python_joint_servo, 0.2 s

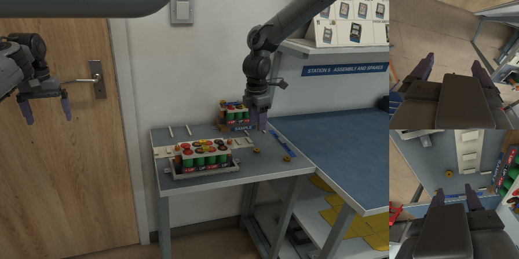R joints 51 78 -92 99 -54 -23 19, 310 -522 118, -1 -18 -98, 100 -4 0, 52. L joints 1 -2 -13 106 -5 -107 18, 419 146 174, 0 0 -100, 0 -100 0, 94. Torso joints 582. Base. Camera -325 -77 507, 83 -27 -49, -30 -95 2
right.servo_j([0.887, 1.370, -1.610, 1.732, -0.943, -0.398, 0.340])
right.gripper.move(0.052)
left.servo_j([0.011, -0.028, -0.225, 1.850, -0.084, -1.867, 0.306])
left.gripper.move(0.094)
torso.move(0.582)
base.move(0.000, 0.000, 0.000)

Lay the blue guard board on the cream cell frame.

right.servo_j([0.858, 1.349, -1.610, 1.575, -0.886, -0.347, 0.258])
